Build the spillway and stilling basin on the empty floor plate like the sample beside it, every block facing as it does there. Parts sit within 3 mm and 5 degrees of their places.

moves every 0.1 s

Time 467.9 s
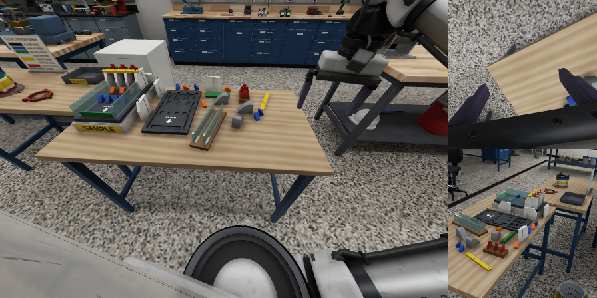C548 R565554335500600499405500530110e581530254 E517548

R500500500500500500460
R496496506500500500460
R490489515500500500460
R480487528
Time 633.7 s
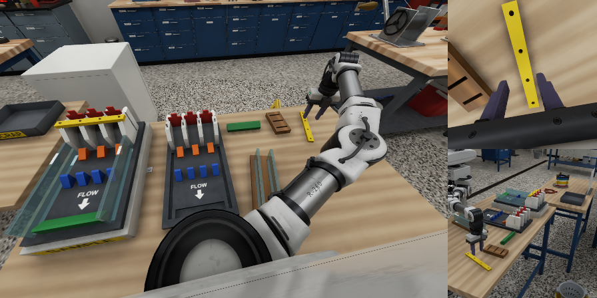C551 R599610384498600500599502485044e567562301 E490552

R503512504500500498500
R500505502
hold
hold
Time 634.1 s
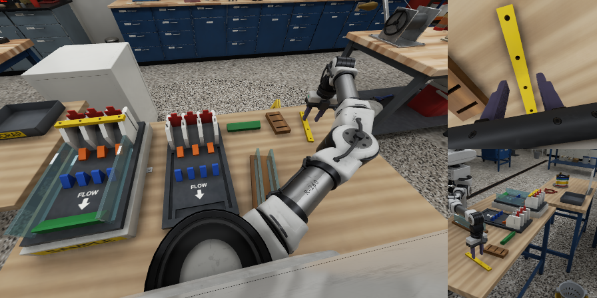C551 R600613385500600500599500485044e566563302 E490552

hold
R500500500
R500502500
R500512500
R499523500
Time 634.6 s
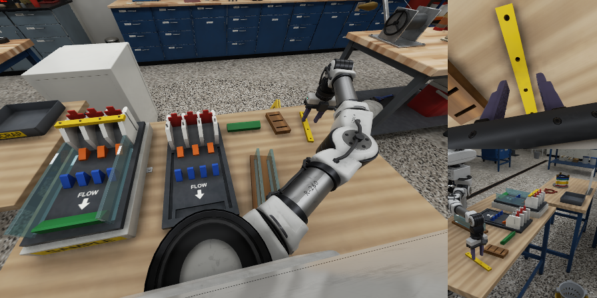C551 R600617385500600500599500485044e566564302 E490552

R499524500
R500518500
R500510500
hold
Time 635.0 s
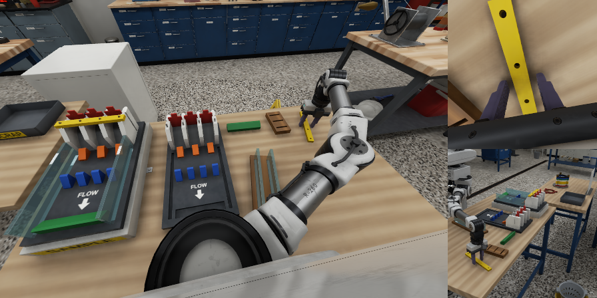C551 R600623385500600500599500485044e567568301 E490552

hold
R500499500500500500460
R500499500500500500460
R500500500500500500460
R500500500500500500465
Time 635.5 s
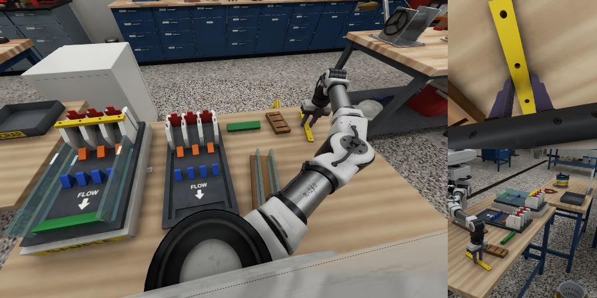C551 R600623385500600500599500485024e567568301 E490552

hold
hold
R500499500
R500495500
R500489500
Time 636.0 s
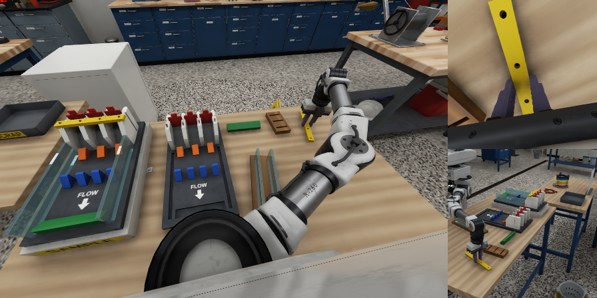C551 R600622385500600500599500485023e567568301 E490552

R500487500
R500488500
R500493500
hold
